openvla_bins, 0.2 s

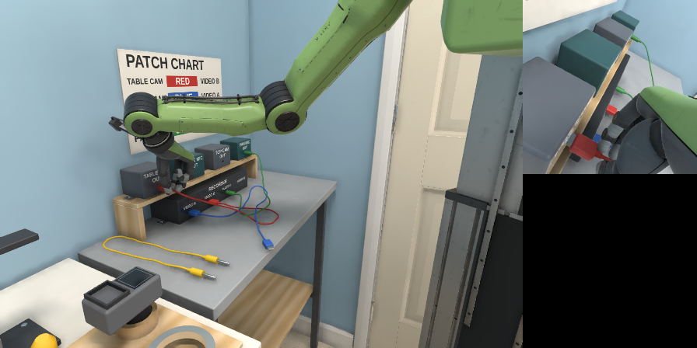R -220 34 762, -13 93 35, 48 -25 84, 8, tips 15 35 124, 24 57 126, 6 58 126, -10 40 66. Base. Camera 1174, -1 -96 -29

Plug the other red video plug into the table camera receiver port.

128 128 128 128 128 128 0 128 130 128 128 125 128 128 125 128 128 128 128 128 128 128
